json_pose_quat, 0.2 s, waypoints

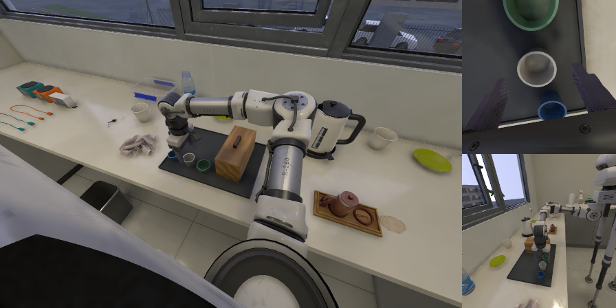R 564 406 83, 1 0 -100, -99 -11 -1, 74. Base. Camera 240 35 599, 59 30 -75, 45 -89 0
{"arm": {"position": [0.564, 0.406, 0.083], "rotation": [0.002, -0.744, 0.669, -0.004], "gripper": 0.074}, "base": [0.000, 0.000, 0.000]}

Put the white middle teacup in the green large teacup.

{"arm": {"position": [0.564, 0.406, 0.081], "rotation": [0.004, -0.744, 0.668, -0.003]}}
